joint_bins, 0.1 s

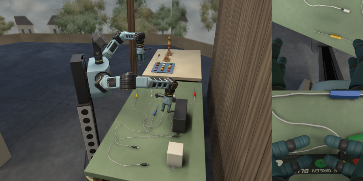R joints -51 126 36 89 -61 77 134, 478 -354 67, -12 6 -99, 42 91 0, 18, tips 19 -18 109, 19 17 109, -19 17 109, -19 -17 109. L joints 136 37 -104 102 -51 97 -27, 393 119 276, 0 0 -100, 0 -100 0, 112, tips 19 66 131, 19 -66 131, -19 -66 131, -19 66 131. Torso joints 637. Base. Camera 130 -1472 853, 12 88 -47, 99 -16 -5

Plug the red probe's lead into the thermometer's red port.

135 117 122 127 122 133 117 41 128 128 128 128 128 128 128 128 128 128 128 128 128 128 128 128 128 128 128 255 128 128 128 128 128 128 128 128 128 128 128 128 128 128 128 128
